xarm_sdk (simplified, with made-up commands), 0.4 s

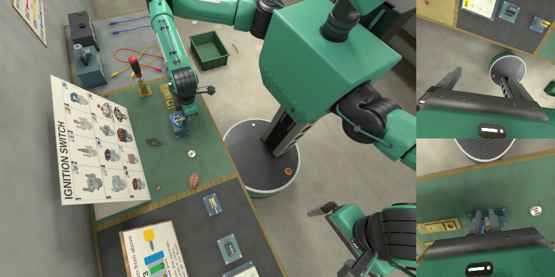R 466 -139 55, 0 0 -100, 13 99 0, 17. L 372 422 255, 0 0 -100, 0 -100 0, 110. Base. Camera 631 279 765, -24 -37 -90, -87 49 3
right.set_servo_cartesian([465.7, -139.0, 54.6, 179.9, -0.1, 172.8])
right.set_gripper_position(131)
left.set_servo_cartesian([371.8, 422.5, 254.6, 179.9, 0.1, 0.0])
left.set_gripper_position(850)
base.move(0.0, 0.0, 0.0)

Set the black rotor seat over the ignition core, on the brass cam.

right.set_servo_cartesian([470.6, -138.4, 74.8, 180.0, 0.4, 169.3])
left.set_servo_cartesian([371.7, 422.4, 254.6, 180.0, 0.1, 0.0])
base.move(0.0, -0.2, 0.0)
